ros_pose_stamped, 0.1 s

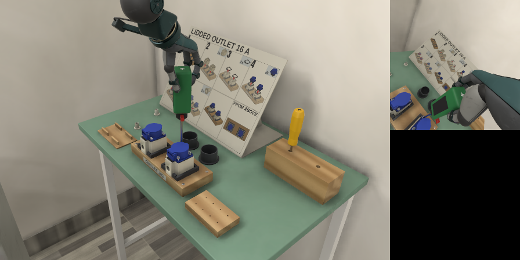R 305 -473 270, 5 -2 -100, 39 -92 4, 37, tips 4 22 123, 26 72 126, 6 76 125. Base. Camera -371 -174 608, 75 -38 -54, -44 -90 1
pose: {position: {x: 0.3046, y: -0.4731, z: 0.2695}, orientation: {x: 0.979, y: 0.200, z: 0.020, w: 0.014}}
gripper: {position: 0.0370}
thumb: {thumb_x: 0.0041, thumb_y: 0.0219, thumb_z: 0.1227}
index: {index_x: 0.0262, index_y: 0.0717, index_z: 0.1255}
middle: {middle_x: 0.0062, middle_y: 0.0761, middle_z: 0.1251}
base: {forward: 0.0000, left: 0.0000, turn_left: 0.000}

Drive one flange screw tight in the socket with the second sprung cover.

pose: {position: {x: 0.3041, y: -0.4718, z: 0.2695}, orientation: {x: 0.980, y: 0.199, z: 0.021, w: 0.011}}
gripper: {position: 0.0221}
thumb: {thumb_x: 0.0160, thumb_y: 0.0596, thumb_z: 0.1091}
index: {index_x: 0.0219, index_y: 0.0503, index_z: 0.1195}
middle: {middle_x: 0.0058, middle_y: 0.0577, middle_z: 0.1193}
